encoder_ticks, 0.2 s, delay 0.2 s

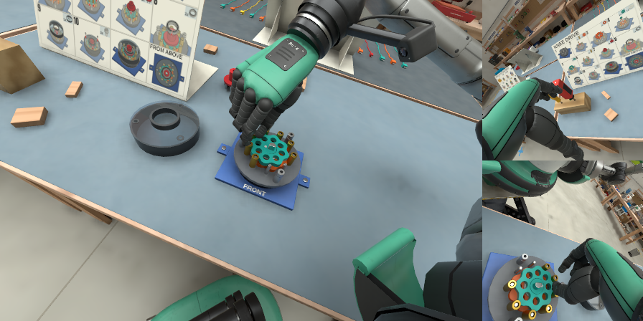R joints 115 78 -77 124 137 -81 -62, 393 -172 883, 1 11 -99, -34 94 10, 8, tips 15 30 124, 15 63 125, 7 43 74, -10 40 66, -22 39 59. L joints 136 64 -62 101 95 -92 21, 530 256 1113, 17 -6 -98, -92 34 -18, 96, tips 15 12 123, 21 -106 124, 4 -106 125, -13 -107 122, -28 -104 102. Torso joints 81. Base. Head -26 35. Camera 234 -39 1086, 47 -36 -80, -41 -90 16
3362,2930,1176,3455,3602,1131,1347,8,15,30,124,15,63,125,7,43,74,-10,40,66,-22,39,59,3597,2779,1340,3198,3126,1002,2288,96,15,12,123,21,-106,124,4,-106,125,-13,-107,122,-28,-104,102,81,0,0,2048,1751,2446

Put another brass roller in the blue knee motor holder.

3365,2992,1200,3353,3538,1132,1451,11,15,28,124,15,65,126,6,43,74,-10,41,65,-21,39,60,3597,2780,1340,3198,3126,1002,2287,96,15,12,123,21,-106,124,4,-106,125,-13,-107,122,-28,-104,102,81,0,0,2048,1751,2446
